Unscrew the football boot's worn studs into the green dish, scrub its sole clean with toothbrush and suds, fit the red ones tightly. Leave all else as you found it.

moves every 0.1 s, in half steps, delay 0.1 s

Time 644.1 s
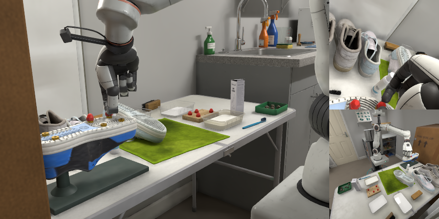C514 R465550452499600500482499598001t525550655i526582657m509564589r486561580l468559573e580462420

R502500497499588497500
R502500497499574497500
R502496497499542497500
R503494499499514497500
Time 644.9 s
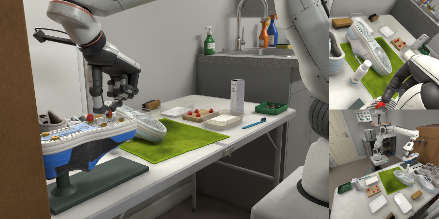C514 R465550451500600501543499590001t525550655i526581658m509564589r486561580l468559573e558470419

hold
Rt500503499i500497498
R502492501500494500500t500499500i500501500
R502490501503466499500
R502492504503436499500t500495501i499506501m500499503r500499502l500499502
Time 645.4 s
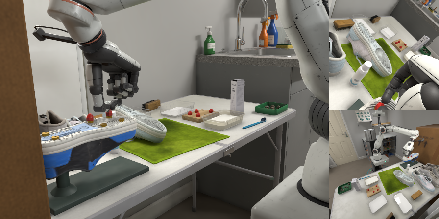C514 R465549452500600501538499592000t525551654i526581657m509564589r486561580l468559573e558470419

R503498502503418499500t500494500i499507500m500499508r500496505l501497504
R503504502504410500500t500496500m500499508r500497509l501497508
R502504501503408502500i500502499m499500509r500499506l501499505
R502500501500410504500m499500508r500500503l501500503
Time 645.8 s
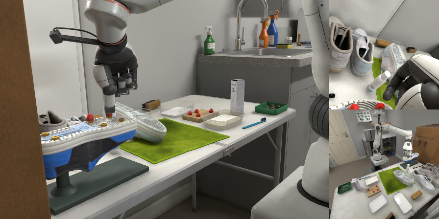C514 R465550452501600504477496597009t525545655i525588657m509562597r486557587l469556579e575464419

R502498501498414503500m500499505r500500503l501500502
R502498501498422503500t500501500m500500503l500500502
R501498503498434503500m500500502r500500503l500500502
R502498504498444503500r500500503l500500502
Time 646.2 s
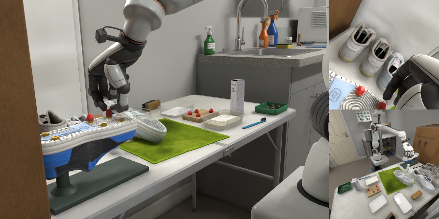C514 R464550452499600503421497561008t525545655i525588657m509561604r486558591l469556582e593460420

R501498503498452503500l501500502
R501498503498458503500
R501498503499462502500l501499501
R501498503499464502500
